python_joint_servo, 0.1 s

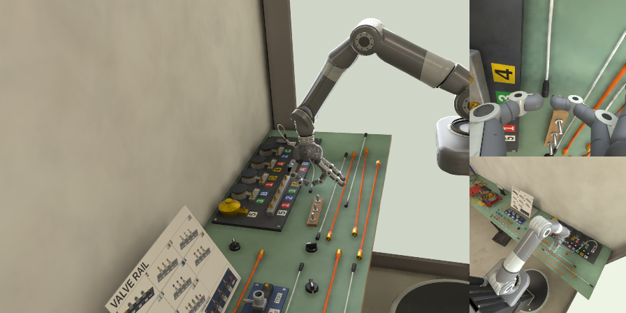R joints 7 54 -3 94 8 48 136, 606 -35 29, -9 21 -97, -99 -11 7, 9, tips 0 -19 157, 30 124 158, 0 14 158, -30 123 159. Torso joints 879. Base. Camera 273 1548 1019, 33 -82 -46, -94 -32 -12
arm.servo_j([0.128, 0.943, -0.049, 1.636, 0.145, 0.843, 2.365])
arm.gripper.move(0.009)
arm.move_thumb(0.000, -0.019, 0.157)
arm.move_index(0.030, 0.124, 0.158)
arm.move_middle(0.000, 0.014, 0.158)
arm.move_ring(-0.030, 0.123, 0.159)
torso.move(0.879)
base.move(0.000, 0.000, 0.000)

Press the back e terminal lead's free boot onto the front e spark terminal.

arm.servo_j([0.142, 0.964, -0.034, 1.635, 0.167, 0.819, 2.402])
arm.gripper.move(0.016)
arm.move_thumb(0.000, -0.021, 0.158)
arm.move_index(0.030, 0.125, 0.157)
arm.move_middle(0.000, 0.019, 0.160)
arm.move_ring(-0.030, 0.125, 0.157)
